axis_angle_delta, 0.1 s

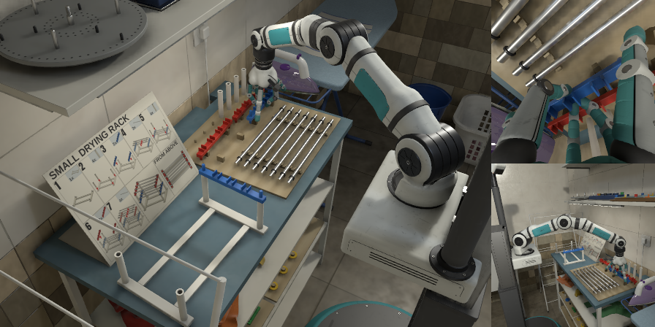R 677 -355 925, 0 0 -100, 100 3 0, 15, tips 0 -17 145, 104 -34 137, 7 13 145, -7 13 145, -105 -34 136. Base. Camera -2 918 1921, 38 -64 -67, -86 -51 0

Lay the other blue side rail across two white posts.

position: -0.5 3.1 2.5; rotation: 0.02 0.02 1.00 3.5; gripper: 0.0; thumb: 0.0 2.5 -1.8; index: -0.4 0.1 0.3; middle: -1.0 -1.9 -1.3; ring: 1.1 -1.9 -1.4; little: 0.6 0.2 0.4
base: 0.0 0.0 0.0
